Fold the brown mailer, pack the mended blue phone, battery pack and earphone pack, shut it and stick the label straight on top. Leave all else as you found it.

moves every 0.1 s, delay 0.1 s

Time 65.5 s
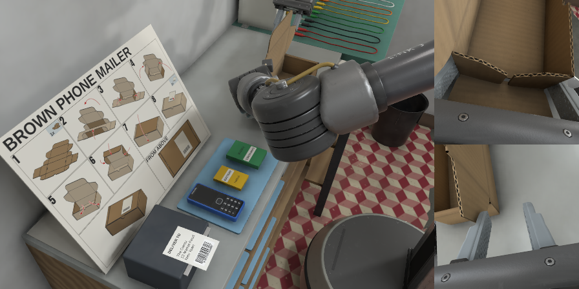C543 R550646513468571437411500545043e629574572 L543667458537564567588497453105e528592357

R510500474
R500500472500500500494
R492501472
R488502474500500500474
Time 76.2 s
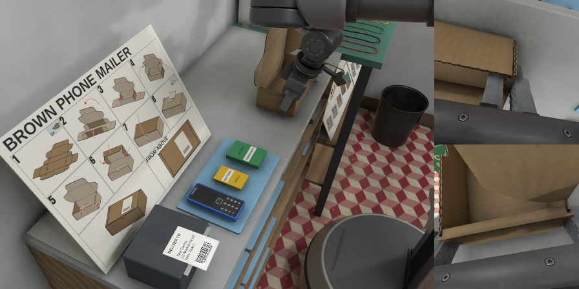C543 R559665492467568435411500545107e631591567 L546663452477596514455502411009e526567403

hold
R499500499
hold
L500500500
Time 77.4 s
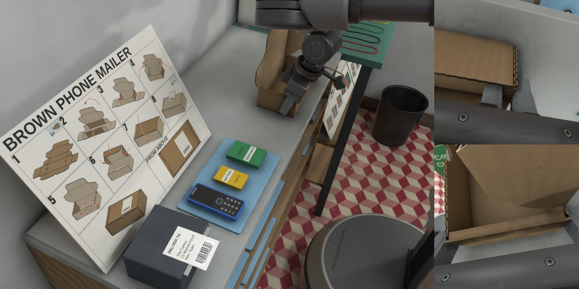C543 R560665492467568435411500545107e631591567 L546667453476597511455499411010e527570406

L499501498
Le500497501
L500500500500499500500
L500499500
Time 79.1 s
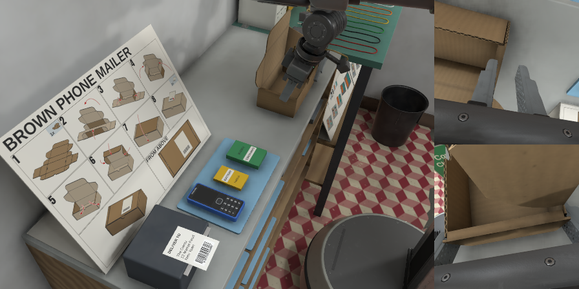C543 R560665492467568435411500545105e631590567 L545653450479596516455505411024e524557399

L500504501
L499497499
L498490497500499499503
L497488494504493497500
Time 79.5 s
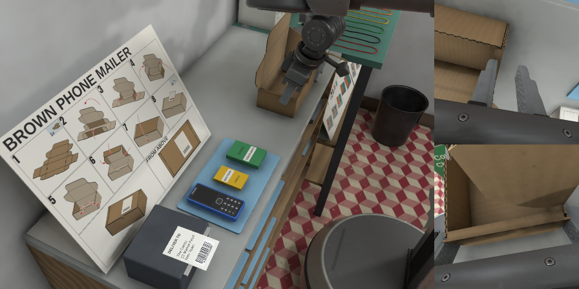C543 R560665492467568435411500545105e631591567 L545654449479596516455505411024e523558398

L497492491507487494504
L497495489509484492500
L496496489509484491500
L495496490509484491500
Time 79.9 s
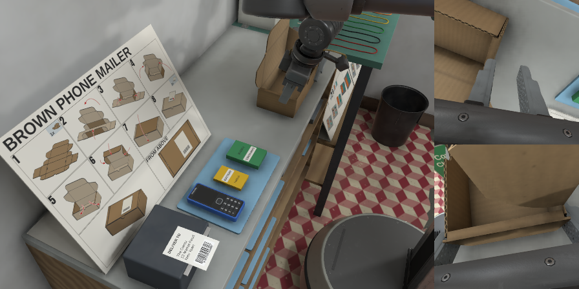C543 R560665492467568435411500545105e631590567 L544650446483596521469515406028e521557388

L494497492508484490503
L494497493508484489500
L492497494508484489500
L491498495507485488500
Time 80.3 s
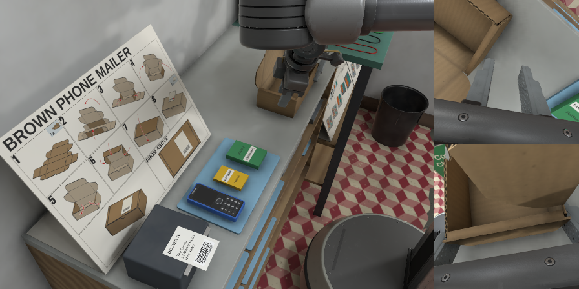C543 R560665492467568435411500545105e631590567 L541649443490595530494529405031e520560373

L489498497507485488504e502504470
L488498498507486487500
L488498499506486487500
L488498499506486486500
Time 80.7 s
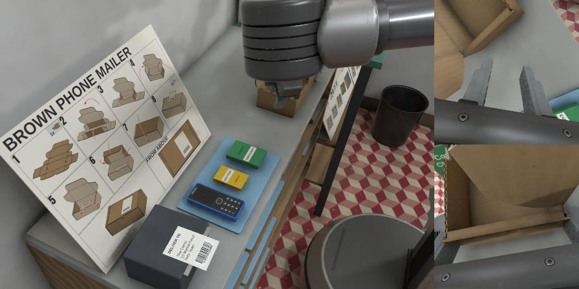C543 R560665492467568435411500545105e631591567 L537648441499593538520537409035e520562360

L488499499505486486504
L487499498505486486500
L487499499505487485500
L487499501504487485500
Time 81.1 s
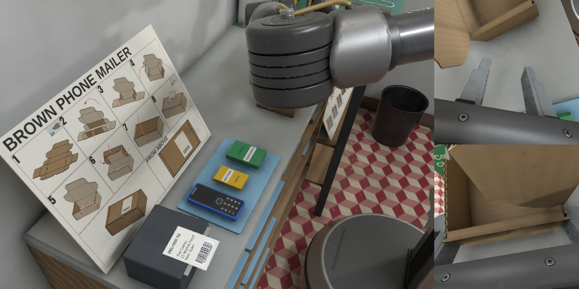C543 R560665492467568435411500545105e631591567 L532647441509589546545537419039e522565351

L486498503504487485500
L485499507503487485500
L483499510503487485503
L482500512502487484500
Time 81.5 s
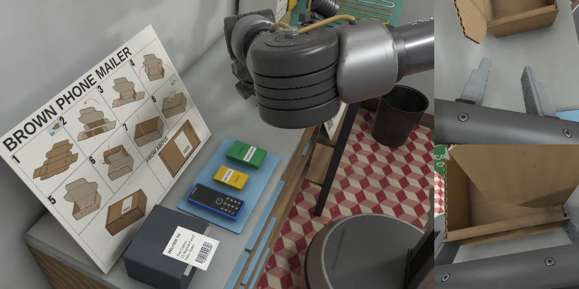C543 R560665492467568435411500545105e631591567 L526647442518583553566529431039e523568348

L482500513502487484500
L481499514502487484500
L483499515502488484500
L490499523501490486500
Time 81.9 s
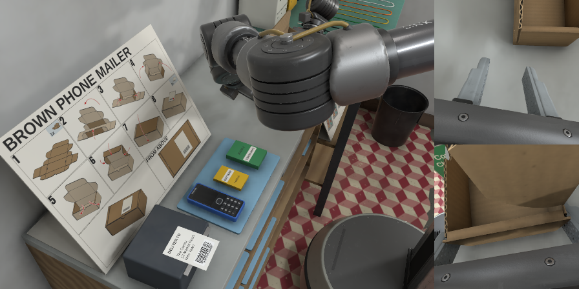C543 R560665492467568435411500545105e631591567 L518647447526576559583514446042e523572352

L500499528500492489500e498505523
L512500518500496494500
L520499501
L526500493
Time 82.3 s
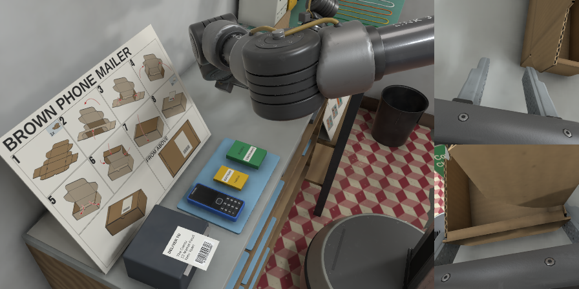C543 R559665493467568435411500545105e631591567 L517646456532571563589500455042e522574359

L527499496501500500503
L526500507500500500503
L522500517500500500496
L518501524
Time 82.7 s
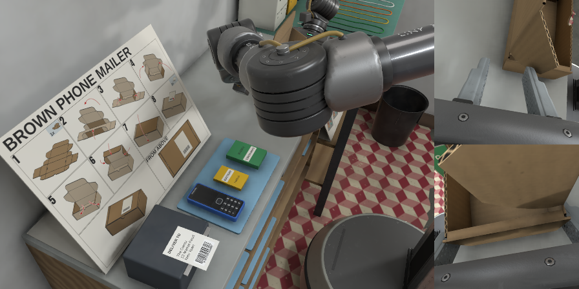C543 R560665492467568434410499544104e631591567 L528647455531571563590500456042e524577355

L514502525500500500477
L510503523
L506502520501500500485
L503502513
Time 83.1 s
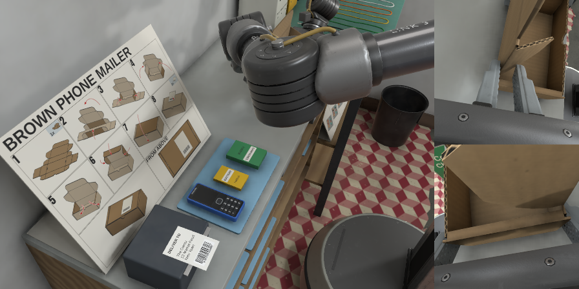C543 R560665493466568435411500546105e632591567 L533647465531571563589500455015e523579362

L501501508
L499501503
hold
hold
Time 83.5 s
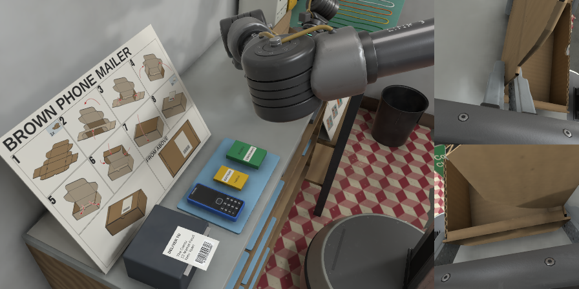C543 R560665493467568435411500545104e631591567 L534648468531571563589501455007e523580365

hold
L500500500500500500540
L500500500500500500540
L500500500500500500540
L500500500500500500540
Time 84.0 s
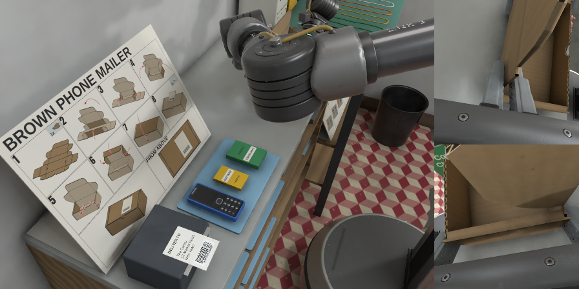C543 R560665493467568435411500546104e631591567 L534648468531571563589500455016e523580365

L500500501500500500540
L500500501500500500535
hold
hold
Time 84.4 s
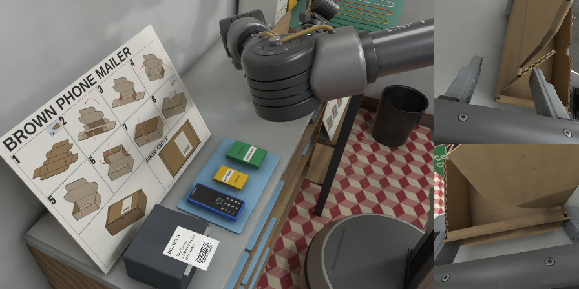C543 R560665492467568435411500545104e631591567 L534648468532571563589500455066e523580366

hold
hold
L500499497
L499497484
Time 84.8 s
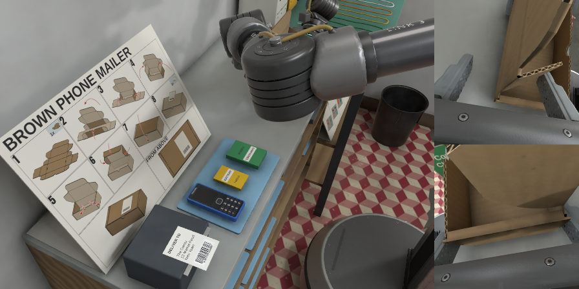C543 R560665492467568435411500545104e631591567 L534648468532571563589500455079e523580365

L497494470499499500500e500491472
L492490457497498500500e501485463
L490487452494497500497e501479464
L493486455489495500500
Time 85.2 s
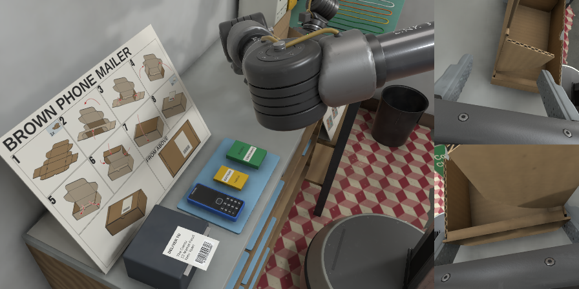C543 R560665492467568435411500545104e631591567 L532646458530572562590500456079e524577356

L499487460485494500500
L501489465483492501500
L500491466483490500500
L497494466485488499500
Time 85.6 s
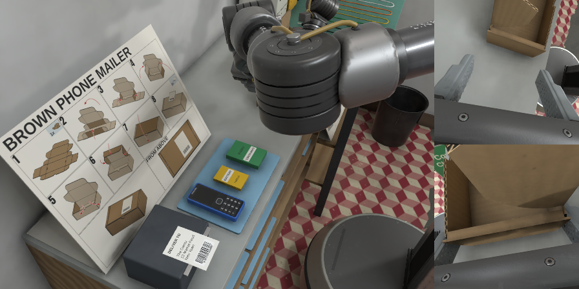C543 R560665492467568435411500545104e631591567 L531640441525582551593493465076e524568346

L493497467487486497500
L491499469488485497500
L490499471488484497500
L490500472489484497500
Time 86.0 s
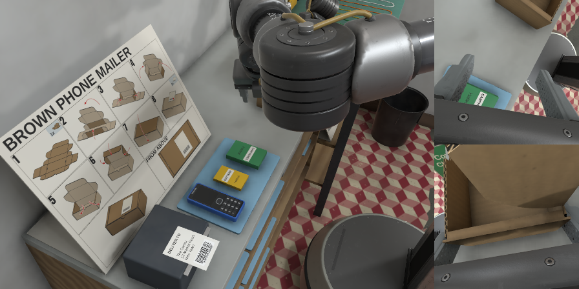C543 R560665492467568435411500545104e631591567 L528639427519590539598486486076e525562341

L490500472489484498500e502490492
L490500472490484498500e502490492
L490500471490483499500
L490500471490483499500
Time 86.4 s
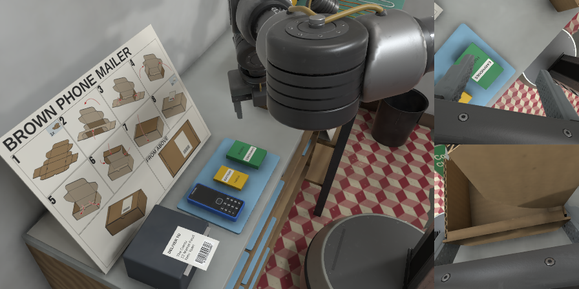C543 R560665492467568435411500545104e631591567 L524639416514595529598482511076e526559338

L490501471490483500500
L490502471491483500500
L490504472491484500500e502492494
L490505471491483501500e503489494
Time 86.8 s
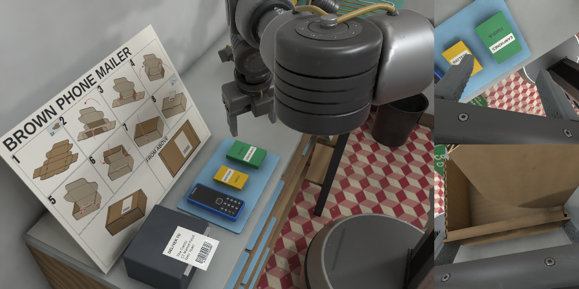C543 R560665492467568435411500545104e631591567 L520639404509598519592485537076e527557334

L490507471491483502500e502491495
L490508471492483502500e502497493
L490508471492483502500e502496494
L490508470492482503500e502493494
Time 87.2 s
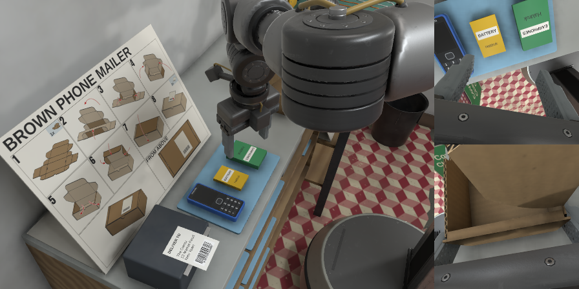C543 R560665492467568435411500545104e631590567 L516642392504600509580492559076e528554331

L490507472492483503500e502495497
L490508471492482504500e502496497
L490508471493482504500e502494497
L490507471493483505500
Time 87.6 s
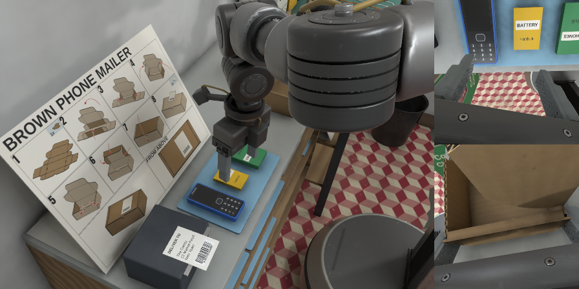C543 R560665492467568435411500545104e631591567 L512645380499600498563502578076e529552329

L491507473494484505500
L494505482496490503500
hold
hold
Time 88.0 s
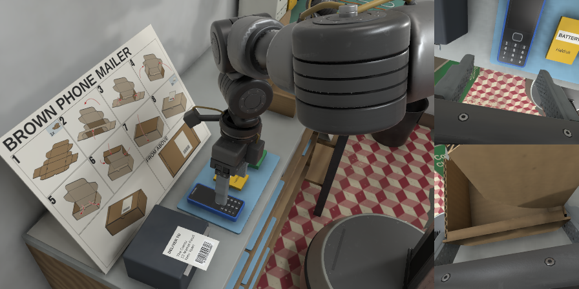C543 R560665492467568435411500545104e631591567 L508648370495599490545512588076e530552327

hold
hold
hold
L492513507500499500493
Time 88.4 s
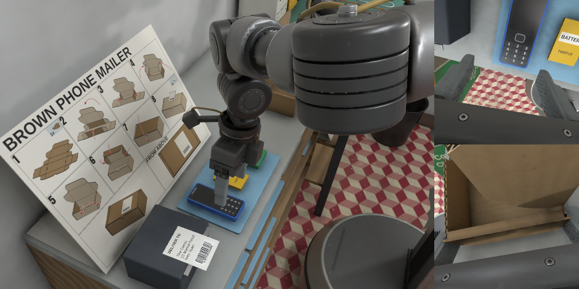C543 R560665492467568435411500545104e631591567 L508648370495599489545512589076e530552327

L484526514500498500489
L483534516
L487533512
L493529506
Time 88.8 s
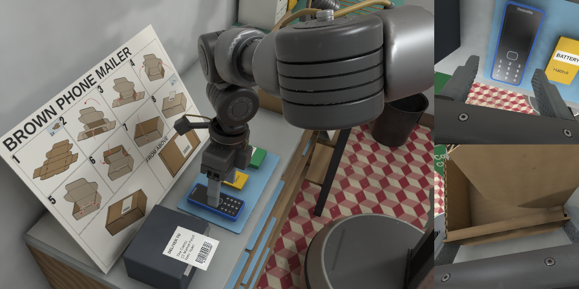C543 R560665492467568435411500545104e631591567 L503656374495599489543512589065e527556334

L498523501
L500513500
hold
hold
